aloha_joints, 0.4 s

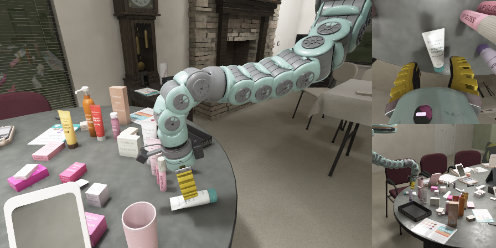R joints -94 19 17 9 20 -36 -173, 376 385 823, -11 -18 -98, 87 -49 0, 56. Torso joints 624. Camera 69 641 1171, 70 -58 -42, -64 -77 -1
[-1.644, 0.326, 0.292, 0.153, 0.343, -0.626, -3.018, 0.65, 0.624]

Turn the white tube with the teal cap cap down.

[-1.652, 0.324, 0.302, 0.162, 0.358, -0.637, -3.011, 0.63, 0.610]
